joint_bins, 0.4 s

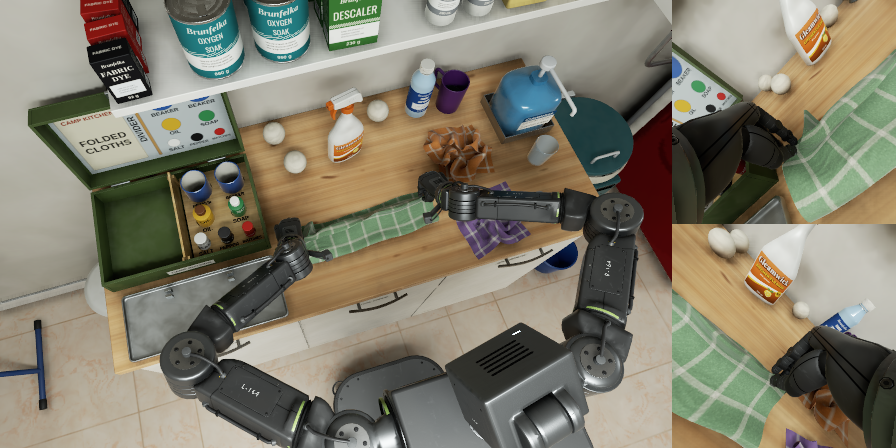R joints 85 46 -105 106 37 -54 77, 572 -157 965, 10 1 -99, 99 11 10, 0, tips 13 27 104, 18 40 105, 3 39 106, -10 38 102, -24 40 92. L joints 85 55 -107 112 35 -53 75, 550 199 964, 10 -1 -99, -99 10 -10, 0, tips 16 -34 103, 22 -45 106, 3 -37 105, -10 -38 102, -23 -41 91. Torso joints 790. Base. Camera 138 225 2077, 35 -11 -93, -29 -96 1

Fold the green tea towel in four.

123 131 127 137 126 122 133 0 128 128 128 128 128 128 128 128 128 128 128 128 128 128 128 123 132 127 137 126 122 134 0 128 128 128 128 128 128 128 128 128 128 128 128 128 128 128 128 128 128 128
